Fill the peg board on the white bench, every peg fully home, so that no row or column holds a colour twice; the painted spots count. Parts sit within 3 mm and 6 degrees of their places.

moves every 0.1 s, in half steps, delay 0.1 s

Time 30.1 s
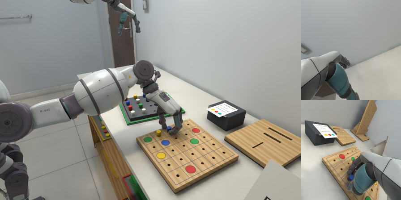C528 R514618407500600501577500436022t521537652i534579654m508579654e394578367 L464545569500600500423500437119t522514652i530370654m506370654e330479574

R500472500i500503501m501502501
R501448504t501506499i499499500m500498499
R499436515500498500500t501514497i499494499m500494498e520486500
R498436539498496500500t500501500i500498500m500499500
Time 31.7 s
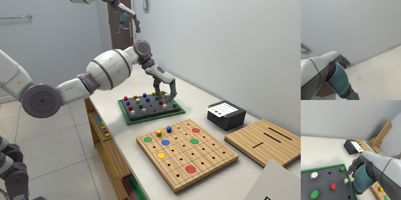C528 R513609455500600500589500455022t521537653i533579654m509579654e403575392 L464545569500600500423500437119t522514652i530370654m506370654e330479574

R500514498
hold
hold
hold
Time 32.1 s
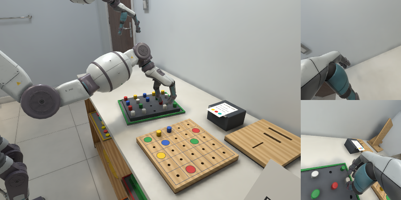C528 R513611455500600500589500455022t521537653i533579654m509579654e402576392 L464545569500600500423500437119t522514652i530370654m506370654e330479574

R502520500
R502536498
R500542498
R500528500
R500518500
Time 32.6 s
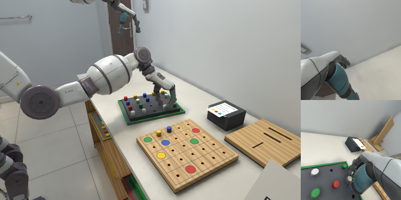C528 R513617455500600500589500455022t521537653i533579654m509579654e401577393 L464545569500600500423500437119t522514652i530370654m506370654e330479574

R500510500
hold
hold
hold
